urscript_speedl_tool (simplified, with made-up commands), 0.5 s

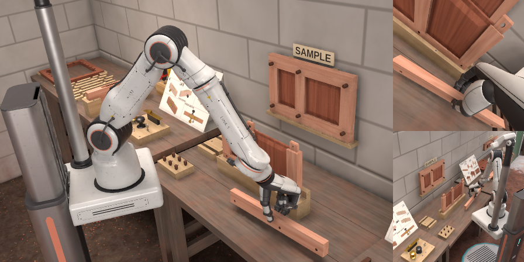R 168 963 1202, -8 99 -7, 79 10 60, 20, tips 21 46 176, 34 86 179, 9 87 178, -13 57 85, -30 57 77. Base. Camera 1044, -5 46 89, 99 10 0

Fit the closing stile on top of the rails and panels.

speedl(in_tool([-0.002, -0.016, -0.119, 0.17, -0.19, -0.88]), a=5)
rq_move(245)
set_thumb([0.000, 0.000, 0.000])
set_index([0.000, 0.000, 0.000])
set_middle([0.000, 0.000, 0.000])
set_ring([-0.002, 0.001, -0.005])
set_little([-0.001, 0.002, -0.006])
set_base([0.000, 0.000, 0.000])
